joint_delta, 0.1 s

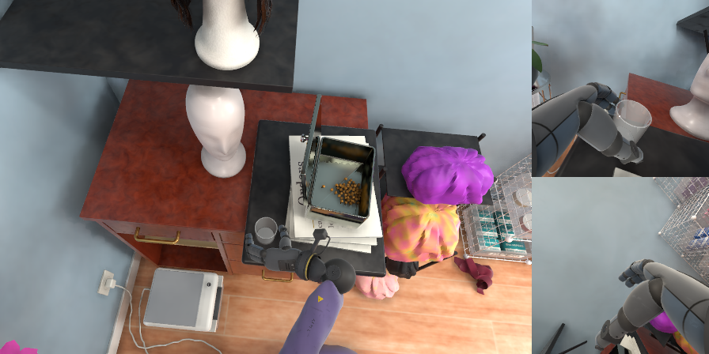R joints 16 -5 -7 144 0 -67 92, 494 -165 1123, 71 71 1, 70 -70 -11, 83, tips 17 -11 104, 26 92 107, 7 92 107. L joints 16 4 -24 97 -57 -99 146, 503 305 821, 74 36 -57, 44 -90 0, 68, tips 17 3 106, 26 -80 107, 7 -80 107. Torso joints 320. Camera 273 307 1601, 45 1 -89, 9 -100 3

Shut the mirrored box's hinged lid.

L499503500516501496485499t500499500i500498500m500499500
